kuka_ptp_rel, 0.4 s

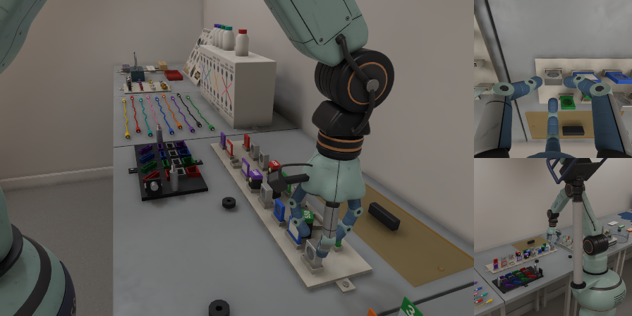R joints 9 26 107 2 40 -69, 459 -76 66, -1 0 -100, 51 86 0, 40, tips 0 -28 146, 24 14 146, -24 14 146. Torso joints 283. Base. Camera 186 -399 393, 32 84 -43, 94 -35 3

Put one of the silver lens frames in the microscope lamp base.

PTP_REL {A1 0.03, A2 0.99, A3 0.32, A4 0.05, A5 -1.37, A6 0.41}
GRIP(29.5)
SET_thumb({thumb_x 0.0, thumb_y 4.7, thumb_z 0.0})
SET_index({index_x -3.9, index_y -2.0, index_z 0.0})
SET_middle({middle_x 2.3, middle_y -1.2, middle_z 0.0})
